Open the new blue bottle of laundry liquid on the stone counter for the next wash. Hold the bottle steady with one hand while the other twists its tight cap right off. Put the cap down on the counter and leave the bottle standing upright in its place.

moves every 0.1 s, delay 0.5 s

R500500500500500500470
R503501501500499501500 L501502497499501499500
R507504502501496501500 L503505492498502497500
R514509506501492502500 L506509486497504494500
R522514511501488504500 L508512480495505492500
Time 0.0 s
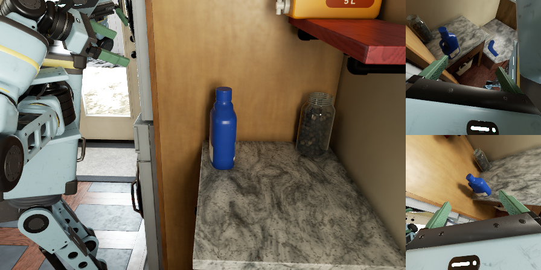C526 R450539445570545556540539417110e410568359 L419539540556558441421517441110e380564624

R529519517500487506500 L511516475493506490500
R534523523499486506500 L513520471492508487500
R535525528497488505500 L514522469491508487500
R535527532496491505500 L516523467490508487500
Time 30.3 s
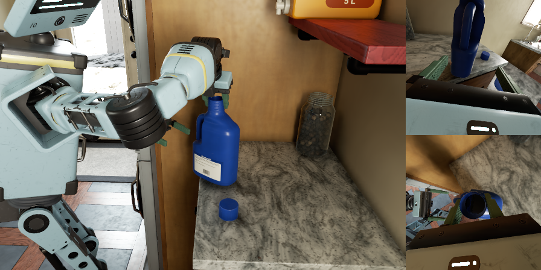C526 R511591483518587547594500465051e467562391 L478624494578512438438500422110e377648569

R501495508500504500500
R503495515501508499500
R505495521501512499500
R505494523500515500500
R506494523500517501500
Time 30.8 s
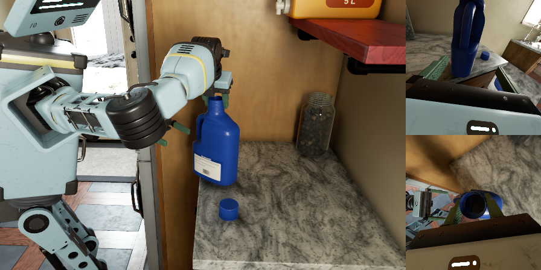C526 R511591483518587547593500464051e467562391 L478624494578512438438500422110e377648569

R506494521500518500500
R505495521501518499500e509486525
R505495520500518500500e508486525
R505494520500518501500e509487530
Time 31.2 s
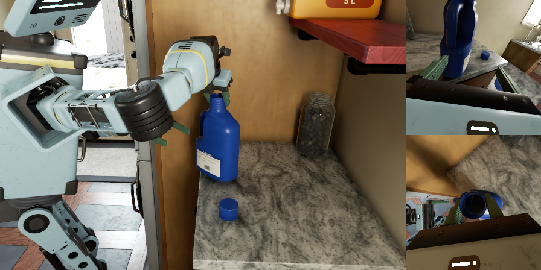C526 R513591490525586544587500451051e470560396 L478624494578512438438500422110e377648569

R505495522500518500500e508487532
R505495524501517499500e507488534
R504495524501514499500e506491533
R503499521500511500500e505494531
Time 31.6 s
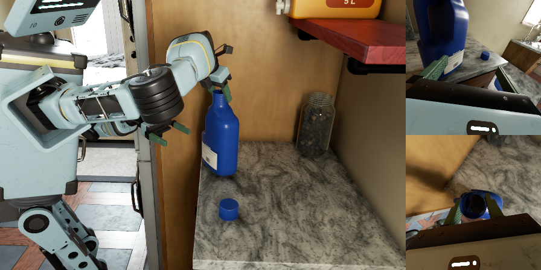C526 R517591500536586536570500429051e475555406 L478624494578512438438500422110e377648569

R501502513e503497519
R500503504500502500500e501500507
R499505499e501502502
R498502498e500500501
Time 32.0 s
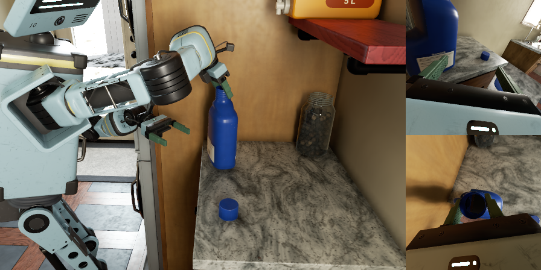C526 R520591511544586525549501413051e479550420 L478624494578512438438500422110e377648569

hold
hold
hold
hold
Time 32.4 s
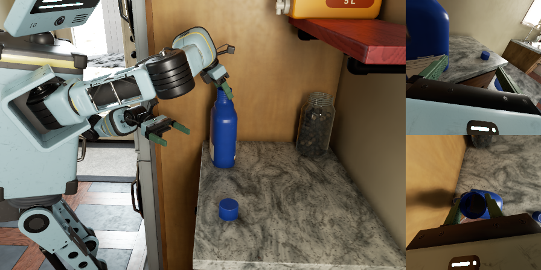C526 R521594516546586521541501409051e481550428 L478624494578512438438500422110e377648569

R499502500500500500540
R500500500500500500540
R500499500500500501540
R499498500500500501540
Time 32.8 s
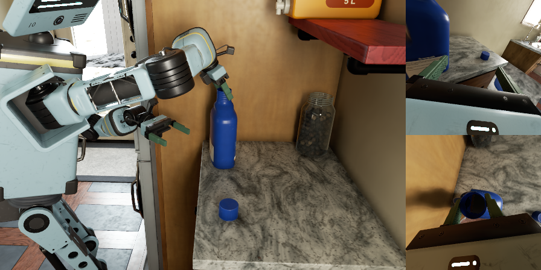C526 R521595516546586521542500409051e481550429 L478624494578512438438500422110e377648569

R496498499500500500526
R492497496
R485494492
R479490490
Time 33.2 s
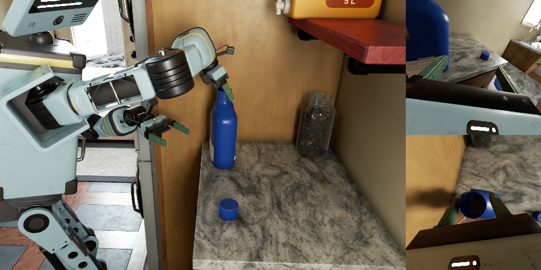C526 R521594516546586521542500409076e481550429 L478624494578512438438500422110e377648569

R473489487
R467490485e493491483
R464492483e492491481
R462494482e493495481
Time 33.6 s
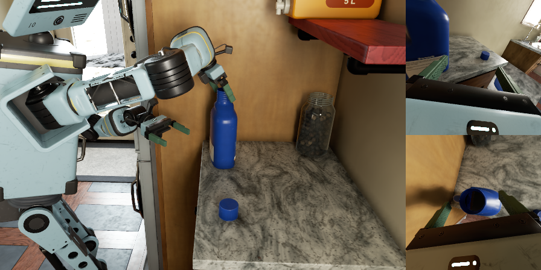C526 R519594515545587521541500409110e480550428 L478624494578512438438500422110e377648569

R467495484e494496487
R474496487e495497489
R482497492e496496494
R489497496
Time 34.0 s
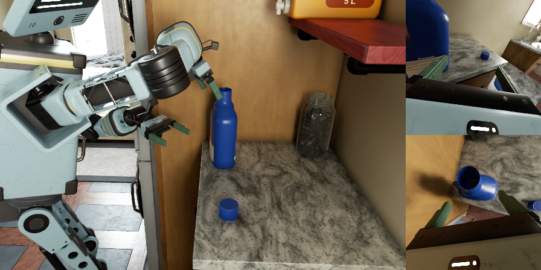C526 R506589509546586521542500409110e478547422 L478624494578512438438500422110e377648569

R495501498
hold
hold
hold
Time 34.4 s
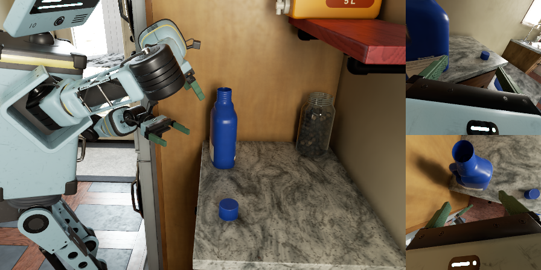C526 R492587502546586521541501409110e475546415 L478624494578512438438500422110e377648569

hold
hold
hold
hold
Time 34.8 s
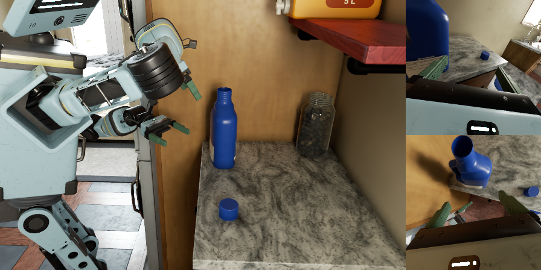C526 R491587502545587521541501409110e475545414 L478624494578512438438500422110e377648569

hold
hold
hold
hold
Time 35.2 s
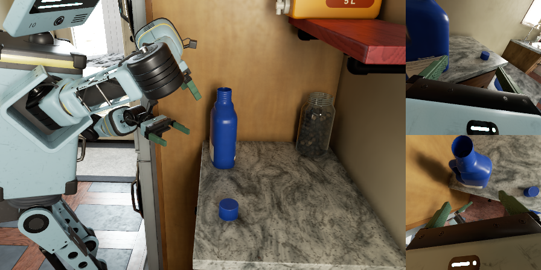C526 R491587502545587521541501409110e475545414 L478624494578512438438500422110e377648569

hold
hold
hold
hold
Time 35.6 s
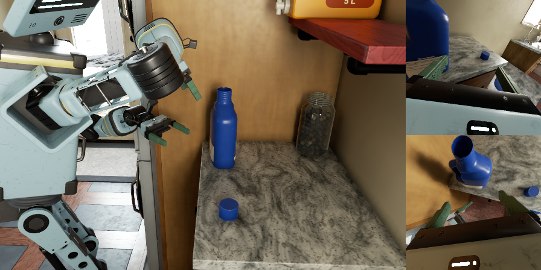C526 R491587502545587521541501409110e475545414 L478624494578512438438500422110e377648569

done
